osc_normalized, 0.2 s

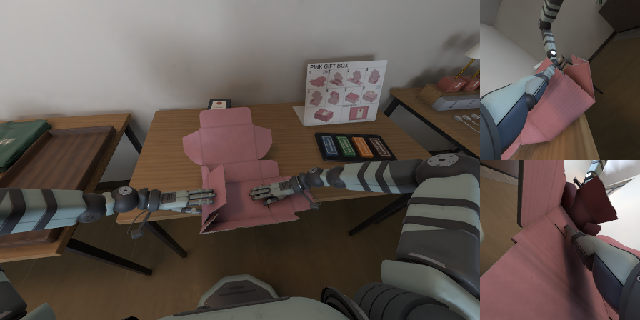R 429 -164 764, 4 30 -95, 4 95 31, 25, tips 46 87 62, 23 121 81, 4 130 85, -15 121 82. L 381 112 854, 4 -47 -88, -6 88 -47, 26, tips 47 -87 62, 22 -121 81, 3 -131 83, -14 -122 81. Base. Camera 127 -8 1385, 65 -7 -76, -11 -99 0

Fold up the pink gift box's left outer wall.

[0.000, -0.002, 0.000, 0.000, 0.000, 0.000, 0.75, 0.000, 0.000, 0.000, 0.000, 0.000, 0.000, 0.000, 0.000, 0.000, -0.005, 0.001, -0.003, 0.010, 0.050, 0.021, 0.023, -0.001, 0.005, 0.36, 0.000, 0.000, 0.000, 0.000, 0.000, 0.000, 0.003, 0.006, 0.001, 0.000, 0.000, 0.000, 0.000, 0.000, 0.000]
